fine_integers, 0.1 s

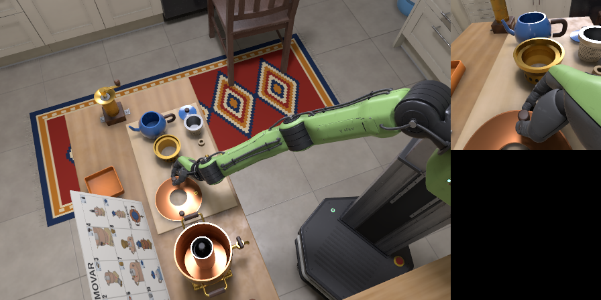R 440 -664 36, 58 -20 -79, -55 -81 -20, 7, tips 15 32 124, 16 65 125, 7 44 66, -10 41 58. Camera 677 -189 1249, -33 -31 -89, -67 74 -1
43965,-66413,3643,28101,-9651,10135,713,1471,3237,12359,1551,6519,12529,672,4381,6617,-999,4122,5817

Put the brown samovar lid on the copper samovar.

44073,-66354,3578,28034,-9802,10266,0,1824,5461,11504,1927,4086,11605,670,4381,6418,-998,4196,5654
